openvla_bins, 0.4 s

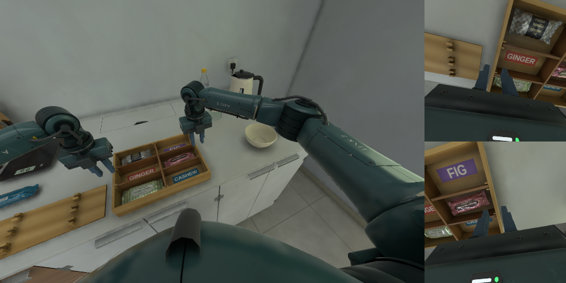R -61 -1 585, -1 71 70, 90 -29 31, 27. L -363 100 482, -1 70 71, 90 -30 31, 26. Base. Head -8 44. Camera 1433, 0 -72 -69

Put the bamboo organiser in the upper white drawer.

128 138 135 128 128 128 64 130 137 135 126 127 128 61 128 128 128 128 128
